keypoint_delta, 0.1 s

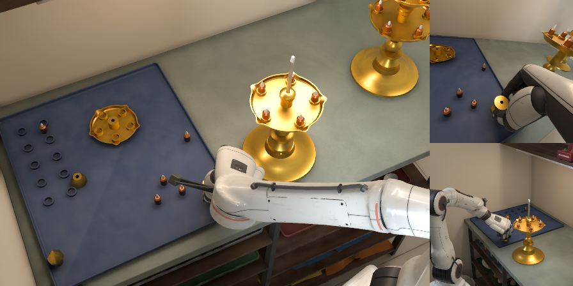R -14 1149 671, -28 95 11, 32 -2 95, 5, tips 21 48 176, 22 86 178, 9 62 94, -13 57 84, -30 58 75. Base. Camera 1182, 0 82 57, 100 1 0

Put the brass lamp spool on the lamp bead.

R500499500501501504498501496t501514496i502486496m500500497r499501498l500501497 B500500500
